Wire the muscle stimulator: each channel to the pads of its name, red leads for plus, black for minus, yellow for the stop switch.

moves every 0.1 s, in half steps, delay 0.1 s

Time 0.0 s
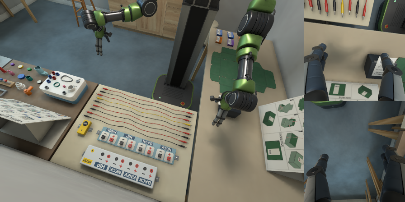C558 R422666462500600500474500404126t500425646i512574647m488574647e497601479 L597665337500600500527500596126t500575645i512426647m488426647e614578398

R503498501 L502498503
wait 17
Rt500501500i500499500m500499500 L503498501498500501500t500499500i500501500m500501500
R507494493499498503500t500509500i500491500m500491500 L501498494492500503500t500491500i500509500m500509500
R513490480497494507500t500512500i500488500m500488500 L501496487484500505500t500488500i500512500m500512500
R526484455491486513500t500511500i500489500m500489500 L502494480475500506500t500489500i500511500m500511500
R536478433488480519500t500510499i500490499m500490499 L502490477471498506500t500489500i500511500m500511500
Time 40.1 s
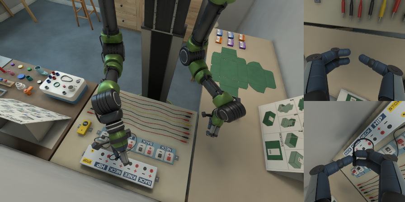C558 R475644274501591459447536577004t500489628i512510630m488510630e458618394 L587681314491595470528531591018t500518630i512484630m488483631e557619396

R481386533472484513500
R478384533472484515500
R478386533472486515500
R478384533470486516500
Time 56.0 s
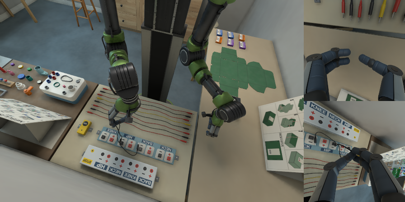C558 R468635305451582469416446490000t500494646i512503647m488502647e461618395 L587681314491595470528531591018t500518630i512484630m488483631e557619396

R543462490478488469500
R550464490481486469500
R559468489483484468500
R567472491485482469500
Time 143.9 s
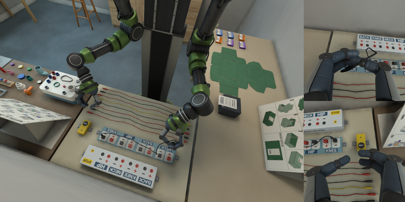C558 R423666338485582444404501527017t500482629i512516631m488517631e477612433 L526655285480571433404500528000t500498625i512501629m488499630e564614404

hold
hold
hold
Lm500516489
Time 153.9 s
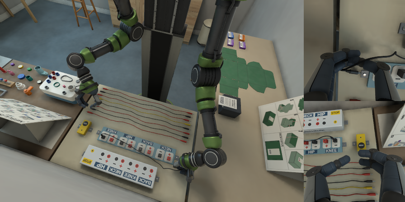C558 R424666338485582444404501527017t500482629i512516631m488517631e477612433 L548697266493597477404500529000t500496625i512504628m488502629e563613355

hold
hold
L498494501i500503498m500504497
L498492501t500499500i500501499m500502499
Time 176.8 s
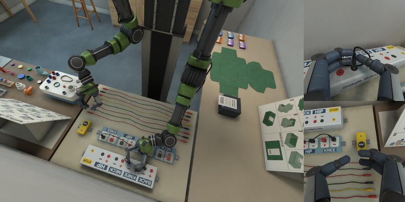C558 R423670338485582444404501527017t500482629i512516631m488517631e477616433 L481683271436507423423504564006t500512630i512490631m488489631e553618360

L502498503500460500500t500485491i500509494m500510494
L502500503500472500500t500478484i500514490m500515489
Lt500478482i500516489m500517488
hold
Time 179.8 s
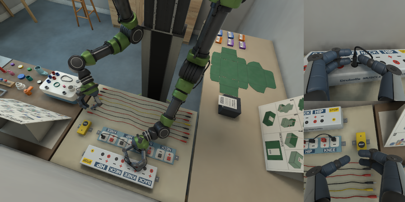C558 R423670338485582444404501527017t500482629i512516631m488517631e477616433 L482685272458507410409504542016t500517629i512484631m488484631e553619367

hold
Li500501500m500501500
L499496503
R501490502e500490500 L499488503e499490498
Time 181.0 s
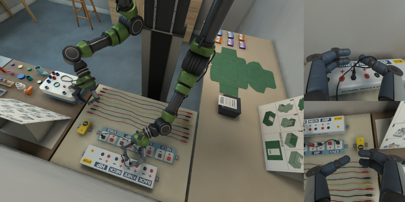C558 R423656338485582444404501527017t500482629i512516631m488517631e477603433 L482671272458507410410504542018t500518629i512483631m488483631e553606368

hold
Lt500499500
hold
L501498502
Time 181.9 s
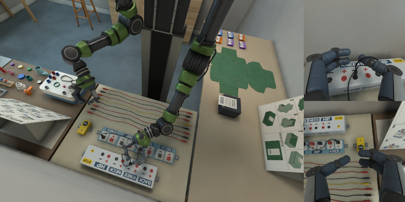C558 R423657338486582444403500524017t500482629i512516631m488517631e476602433 L484671272456506411411506545017t500517630i512483631m488484631e554605368

R496518505511470510500 L588500532486528478500
R494522506512468511500 L592500534490528473500
R494522506512466511500 L589500534493526469500t500500499
R494522506512464511500 L586502531495526465500
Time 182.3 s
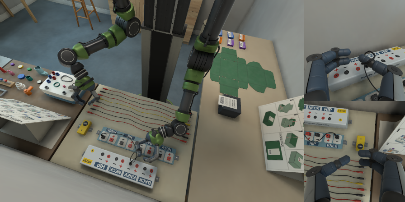C558 R422660339490584447401493508017t500482629i512516631m488517631e472604429 L497671277443506418420520557017t500518630i512483631m488484631e560607375

R494522506512464511500 L580502530498524463500t500500499
R494524506513464513500 L577502529499524461500t500499499
R494524506513466513500 L574500527502522458500
R494524506513466513500 L570500525504520457500t500499500
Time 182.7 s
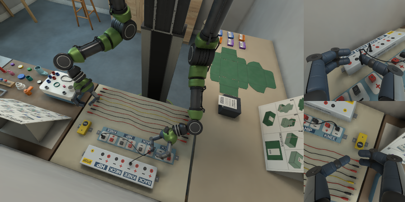C558 R421664340495587451402486486017t500482629i512516631m488517631e467605425 L511671282433517428436537568018t500518629i512483631m488484631e562607382

R494522506512466511500 L563500522504518457500
R494522506512466511500 L559500522507516458500
R494522506512464511500 L556500522507516458500
R494522506513464513500 L553502521510514459500
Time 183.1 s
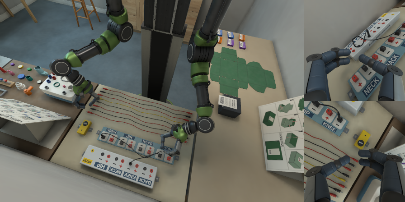C558 R420668340498590457407482467017t500482629i512516631m488517631e463606422 L521672286432533435453548574018t500518630i512483631m488484631e561607387

R494522506513464513500 L549510519512514459500
R496524505512466511500 L545516519515514460500
R494524506512466511500 L541522519515514460500
R494524506512466511500 L539526521518514461500
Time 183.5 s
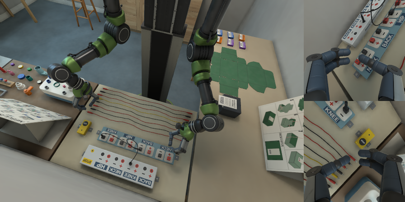C558 R419673342500593464419478445017t500482629i512516631m488517631e460607418 L532674290438556445475552581017t500517629i512483631m488484631e561607387

R495524508513466513500 L539528521519514459500
R494522506513466513500 L538528519522514460500
R494522506513466513500 L535526518522512460500
R494522506512464511500 L535528518522512460500
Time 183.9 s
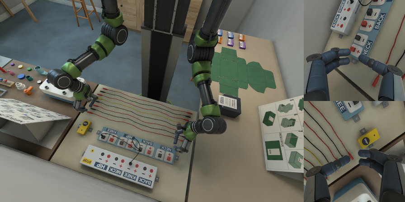C558 R419677342500595470432478430017t500482629i512516631m488517631e457607415 L538679293447572455491548587017t500517629i512483631m488484631e561607385

R494524506512464511500 L533528519522512460500
R494524506512466511500 L533526519522512460500
R494526506514468510500 L532526520523512462500
R494530509515470509500 L531528523524512464500
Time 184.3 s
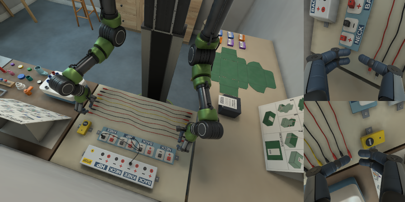C558 R417682343498597478452480414017t500482629i512516631m488517631e455607412 L545685296466589471510534593017t500517629i512483631m488484631e562607380

R491534508518474505500 L529532524525512465500
R490540511520480502500 L528534525528512466500
R488546510522486498500 L525534525526510467500
R488546510522492498500 L521530522524510471500
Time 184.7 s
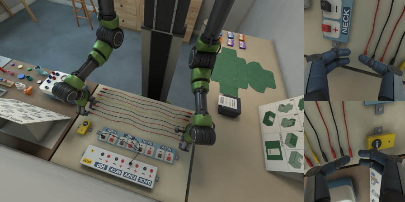C558 R416687345498599487468487406017t500482629i512516631m488517631e452607407 L550690301485598486522517596017t500517629i512483631m488484631e561606373

R491538508520496497500 L516522518519508478500
R494526506514500496500 L510514512513504487500
R497512507508500497500 L507506507507502493500
L503502505
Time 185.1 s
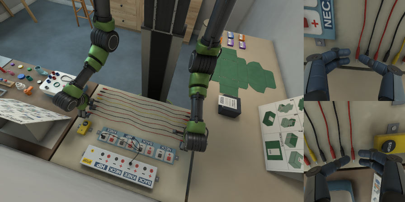C558 R414694346500600498471498404017t500482629i512516631m488517631e448606399 L554695303498600498528502596017t500517629i512483631m488484631e560606367

hold
hold
hold
R498512501 L502512503500504500500
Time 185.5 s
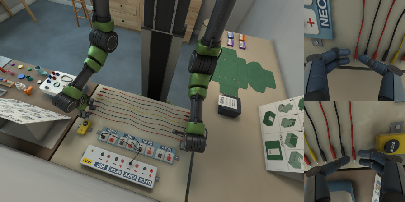C558 R414695347501600501471501404017t500482629i512516631m488517631e447605399 L554695304500600501529499596017t500517629i512483631m488484631e559605366

R499526503500498500500 L503526505500506500500
R499530503 L501530506500506500500
R499528503 L500526504
R499526503 L499520503
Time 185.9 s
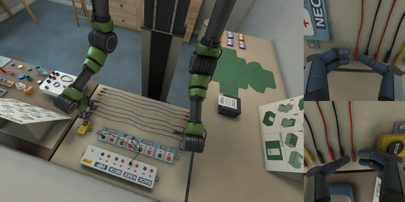C558 R414699347501600501472501404017t500482629i512516631m488517631e446605397 L554699305500600501531499595017t500517629i512483631m488484631e559605365

R500526504 L502516503
R501522502 L501514502
R501518502t500503501i500496500m500495500 L502516503
R501518502i500495500 L501518502
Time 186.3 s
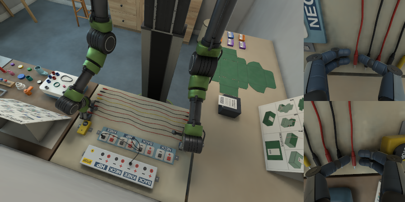C558 R413702347501600501472501404017t500483628i512516630m488517630e445604395 L555702305500600501532499595016t500516628i512483631m488484631e559605363

L501520502t500498502i500504500m500504500
R501512497t500503502i500496501m500496501
R501508497i500496501m500496501 Lt500498502i500504501m500504501
R501506497t500502502i500496501m500496501 L500514500t500498502i500504501m500504501
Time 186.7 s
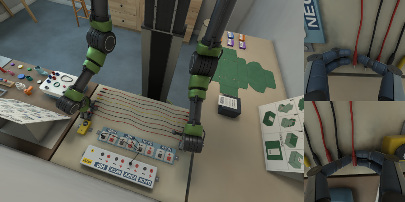C558 R414702347501600501472501404009t500486627i512511630m488512630e445604395 L555702305500600501532499595012t500515627i512486630m488486630e559604362

R502504499t500498502i500496501m500496501 L500510500i500504501m500504501
Rt500499501i500500499m500501500 L501506502t500498502m500504501
R501502502t500501500i500499499m500499499 Lt500500502i500504501m500504501
Rt500504498i500499498m500499498 L501504502t500502502i500499501m500499501
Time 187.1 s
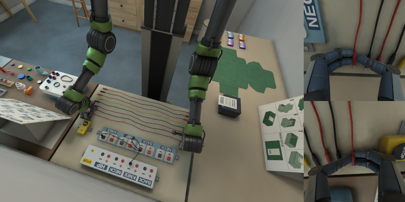C558 R413702347501600501472501404005t500486628i512508631m488509631e445605395 L555702305500600501532499595006t500513627i512490630m488490630e559605363

R501498502t500505498 L501502502t500500501i500500499m500500499
R501490502i500497499m500497499 Lt500498499i500501499m500501499
R502480503 L501498502t500497498i500503498m500503498
R502464503t500503499i500497499 L501492502t500497499i500503499
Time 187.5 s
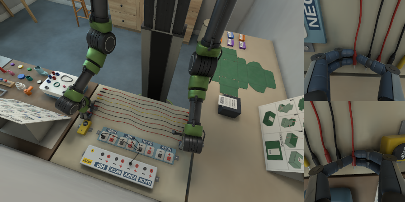C558 R413702347501600501472501404004t500488627i512509630m488509630e445605395 L555702305500600501532499595006t500512628i512490630m488490630e559605363

R501454502 L500480504m500503499
R501462502m500496498 L500464504t500497499
L500456504i500503499m500503499
L501464502
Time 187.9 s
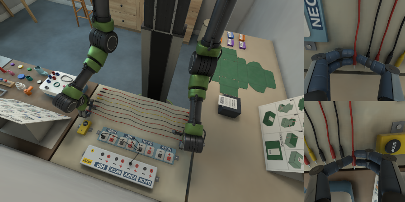C558 R413695347501600501472501404004t500488628i512508630m488509630e447605399 L555699305500600501532499595004t500512628i512491630m488491630e559605365

Lt500497499
hold
hold
Lm500504499
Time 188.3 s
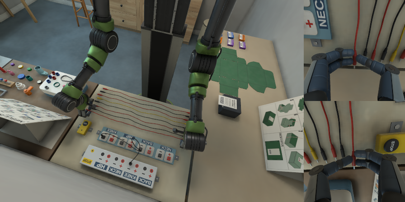C558 R413695347501600501472501404004t500488628i512508630m488509630e447605399 L555695305500600501532499595004t500512628i512491630m488491630e560606367

R501498502498500501500t500506497i500495497m500495497 L501498502498500501500t500494497i500505498m500505498
R504494502494502499500t500512492i500490494m500490494 L499494503495498503500t500488492i500510495m500510495
R506490501487504499500t500518486i500484490m500485490 L499488503491496508500t500482486i500515491m500515490
R512482500478506495500t500518486m500484489 L499480503485492514500t500483488
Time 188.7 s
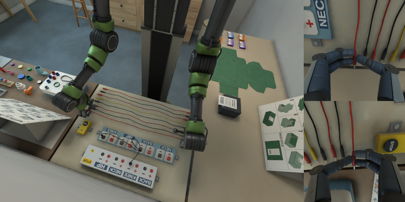C558 R414694347501600500472500404002t500489627i512508630m488508630e448606399 L555694305500600500532500595001t500510627i512492630m488492630e560606368

R514474500468508494500t500516489i500484490 L499470503479490520500
R520466497461510491500t500516488m500484490 L498464504475486525500i500515490m500515490
R521462496459512490500i500484489 L495460503473486529500t500484488m500516490
R523460495458512489500 L494460501473484529500
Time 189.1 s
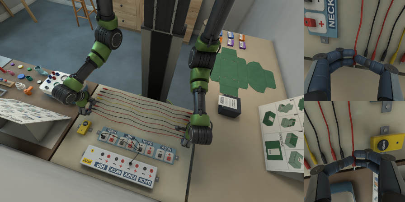C558 R416691346504599484467486407000t500491626i512507630m488508630e452607408 L554690305490599489525513596000t500509626i512492630m488492630e561607376

R525462491458510486500 L493462500474484530500
R529468486460510485500 L491468494477482531500
R535474480461508482500 L487474491478482533500
R540478477461508479500 L486476490479482534500
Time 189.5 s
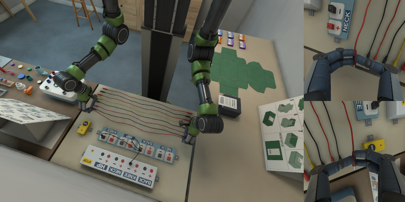C558 R420684344509591460460466415000t500491626i512507630m488508630e459607418 L552683304474593473512531594000t500509626i512492630m488492630e561607387

R545480474462506477500 L486478490480484536500
R548482475462508477500 L485478488480482536500
R549482472462508477500 L485480488480482536500
R550482471462508474500 L485480488481482533500
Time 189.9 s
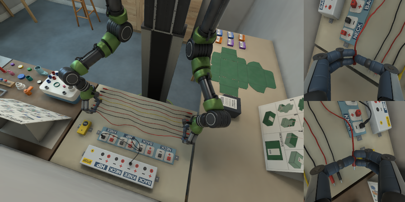C558 R428680339517578440451454426000t500491626i512507630m488508630e463606422 L549679302459582459495543590000t500509626i512492630m488492630e560606392

R550480471462508474500 L485480488481482533500
R552480470462508474500 L484480489481480533500
R554480469462510474500 L484480489481480533500
R555480468464510473500 L484480489481480533500
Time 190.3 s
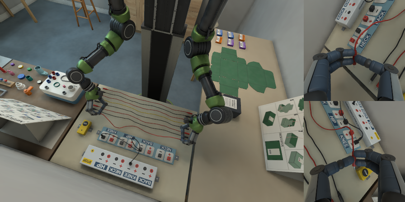C558 R435677334523562425441448438000t500491626i512507630m488508630e467605426 L547676299450569447478549585000t500509626i512492630m488492630e558606395

R558478468463510471500 L483480487481480533500
R559478466465508470500 L483478487481480533500
R560476465465508470500 L484478486481480533500
R564476460468508471500 L484478486482480532500
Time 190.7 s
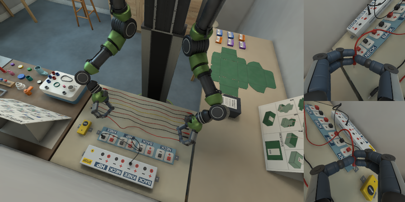C558 R446673326527538411428447456000t500491626i512507630m488508630e468605428 L543672296445550433456551574000t500509626i512492630m488492630e557605398

R566476459468508471500 L482480486482480532500
R564478451471510469500 L482484486482478532500
R558478442473510468500 L482488486485478533500
R551482428475514468500 L483492485486478535500
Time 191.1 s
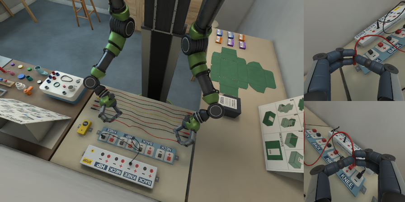C558 R457668318527515405417453469000t500491626i512507630m488508630e465605429 L540668293446532422438548562000t500509626i512492630m488492630e556605400

R544486416478516469500 L483494485489476535500
R541488404483522468500 L483496485489476535500
R538488396487524468500 L482498483491474534500
R540488390491528468500 L481498481492474533500
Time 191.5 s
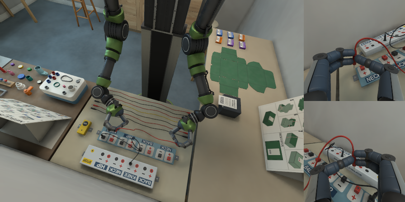C558 R465665304518497402407466484000t500491626i512507630m488508630e458607421 L537667290453515413421537549000t500509626i512492630m488492630e556605400

R540488390497530469500 L480500479494474532500
R533490399502534473500 L481502477496474531500
R523496412507534474500 L482506471497474530500
R512506433511532479500 L484512467500476526500
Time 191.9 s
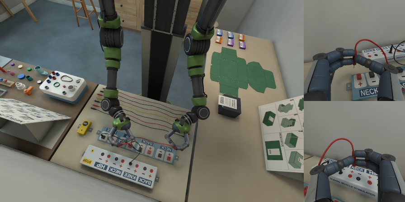C558 R471663285499492400401484502000t500491626i512507630m488508630e455607405 L534666286465504406409522535000t500509626i512492630m488492630e559605398

R502516451513526483500 L488518465504480521500
R499524472512518490500 L491524475507486515500
R496524486510510494500 L494522483505492508500
R497516495508506497500 L499516494505496504500
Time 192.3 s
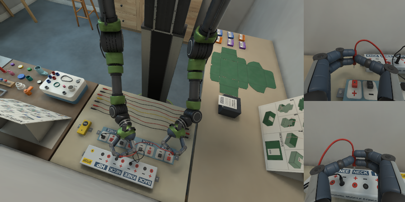C558 R472665276483499401402493517000t500491626i512507630m488508630e457605396 L532668280476501403403510524000t500509626i512492630m488492630e562606392

R498506501
hold
hold
hold
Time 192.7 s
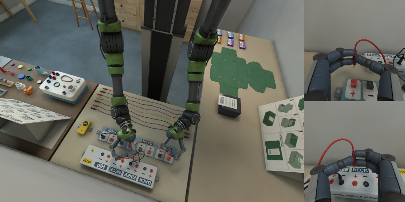C558 R471668275480503402402494520000t500491626i512507630m488508630e458605394 L532671279479503402402506521000t500509626i512492630m488492630e562607390

Lt500483487i500516489m500517489
hold
hold
R501506502e501508497 L499506503e500508500
R501522502e501522497 L499522503e500524500
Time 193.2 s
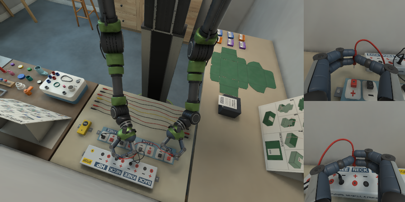C558 R471668275480503402402494520000t500491626i512507630m488508630e458605394 L532671279479503402402506521000t500509626i512492630m488492630e562607390

R501540502e500538496 L499540503e501540497
R499552503e502548492 L498552501e500550493
R498554501e501550490 L500556500e500552493
R498548501e500552500 L500548500e500552500
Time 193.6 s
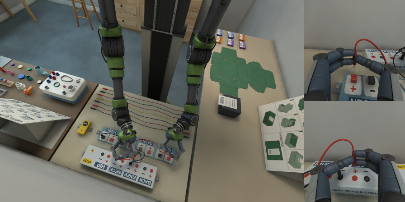C558 R471675275480503402402494520000t500491626i512507630m488508630e458610394 L532678279479503402402506521000t500509626i512492630m488492630e562612390

R500532500e500542507 L501530502e500540507
L499512503
hold
R500498504
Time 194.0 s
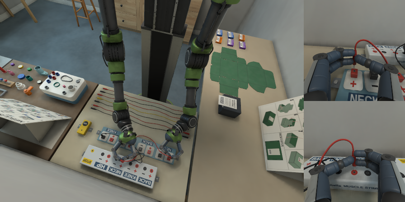C558 R471680274480503402402494520000t500491626i512507630m488508630e458617394 L532684279479503402403506521000t500509626i512492630m488492630e562619390

hold
hold
hold
hold
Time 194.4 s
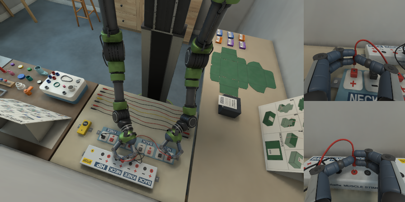C558 R471680275480503402402494520000t500491626i512507630m488508630e458618395 L532684279479503402402506521000t500509626i512492630m488492630e562619390

hold
hold
hold
hold
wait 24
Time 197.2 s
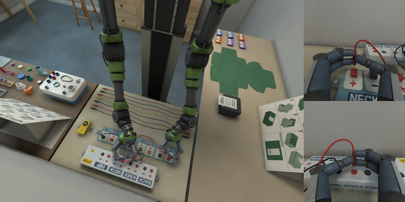C558 R471680275480503402402494520000t500491626i512507630m488508630e458618395 L532684279479503402402506521000t500509626i512492630m488492630e562619390

hold
hold
hold
hold
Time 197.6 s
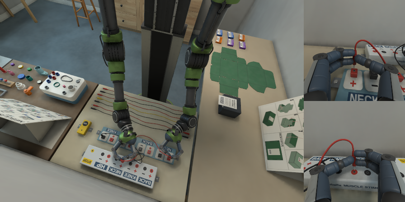C558 R471680275480503402402494520000t500491626i512507631m488508630e458618395 L532684279479503402402506521000t500509626i512492630m488492630e562619390

hold
hold
hold
hold
hold
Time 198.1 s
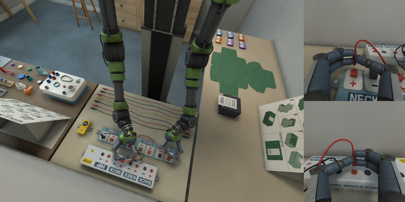C558 R471680275480503402402494520000t500491626i512507631m488508630e458618395 L532684279479503402402506521000t500509626i512492630m488492630e562619390

hold
hold
hold
hold
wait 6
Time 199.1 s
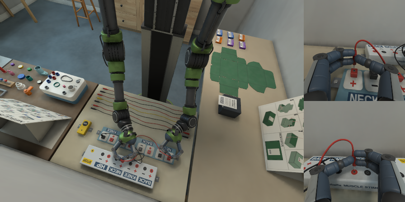C558 R471680275480503402402494520000t500491626i512507631m488508630e458618395 L532684279479503402402506521000t500509626i512492630m488492630e562619390

hold
hold
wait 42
Lt500483488m500517488
hold
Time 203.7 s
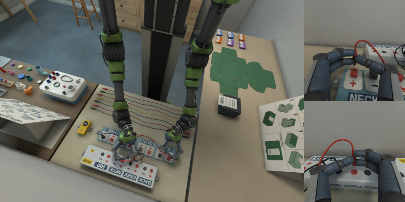C558 R471680275480503402402494520000t500491626i512507631m488508630e458618395 L532684279479503402402506521000t500509626i512492630m488492630e562619390

hold
hold
hold
hold
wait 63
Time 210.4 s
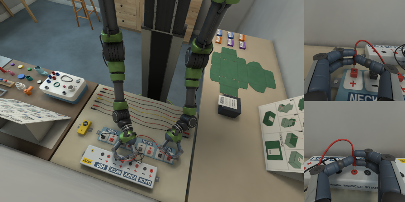C558 R471680275480503402402494520000t500491626i512507630m488508630e458618395 L532684279479503402402506521000t500509626i512492630m488492630e562619390

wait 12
Re500506504
Re499514510 Le501510509
hold
hold
hold
